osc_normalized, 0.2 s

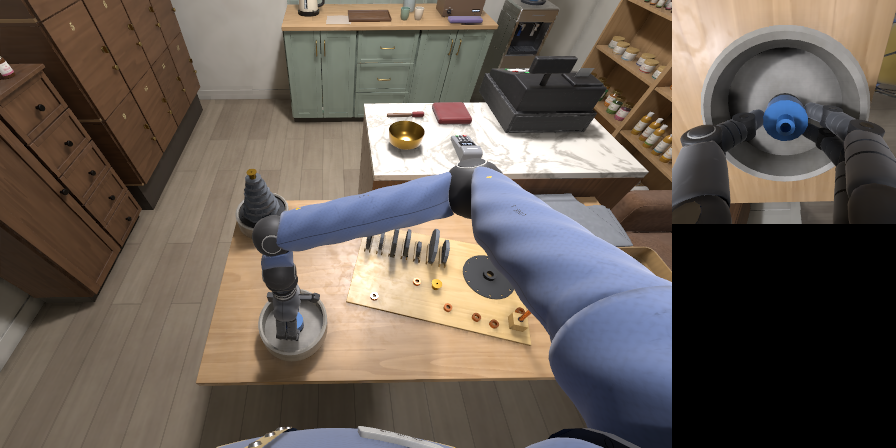R 496 125 859, 0 -1 -100, -100 7 0, 48, tips 0 -36 176, 15 35 178, -15 35 178. Base. Head 0 50. Camera 135 -3 1731, 64 0 -77, 0 -100 0

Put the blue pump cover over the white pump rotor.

[-0.001, -0.010, -0.002, -0.002, -0.009, -0.391, 0.56, 0.000, 0.000, 0.000, 0.000, 0.000, 0.000, 0.000, 0.000, 0.000, 0.000, 0.000, 0.000, 0.000, 0.000]
